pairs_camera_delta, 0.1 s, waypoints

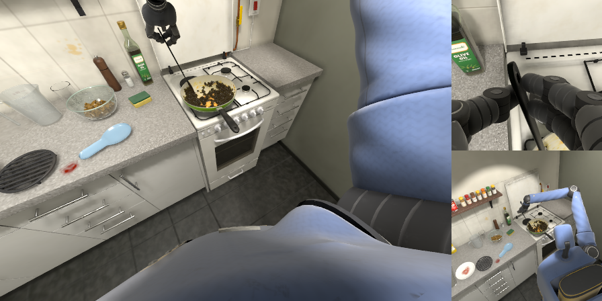R -260 -481 647, -24 -8 97, 93 -29 21, 0, tips 0 -15 176, 15 3 177, -15 11 178. Base. Camera 510, 0 -57 -82

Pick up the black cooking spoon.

position x=+40 y=+57 z=-40 rotation rx=+0.2 ry=-0.1 rz=-0.4 thumb thumb_x=+0 thumb_y=+22 thumb_z=-11 index index_x=+0 index_y=-17 index_z=-9 middle middle_x=+0 middle_y=-18 middle_z=-8 | base forward=+0 left=+0 turn_left=+0.0
